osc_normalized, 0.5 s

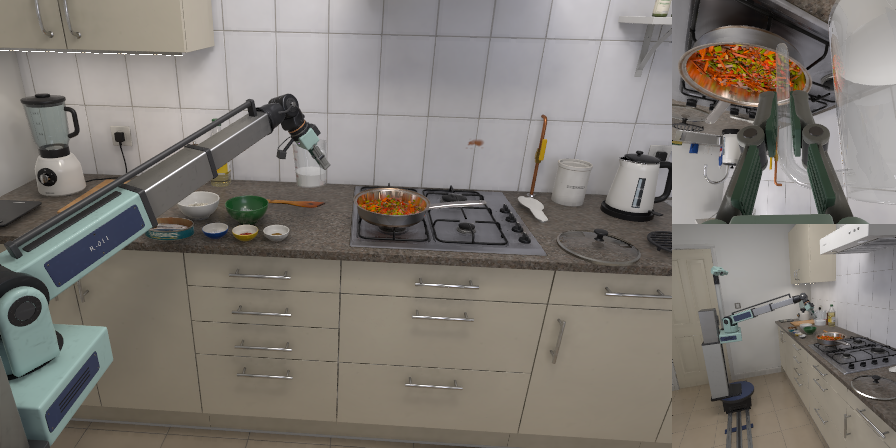R 844 -523 233, 27 -51 -82, 84 53 -6, 9. Base. Camera -665 -646 692, 91 5 -41, 6 -100 2

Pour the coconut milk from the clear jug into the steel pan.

[-0.218, -0.694, 0.032, -0.017, 0.030, 0.093, 1.00, 0.000, 0.000, 0.000]
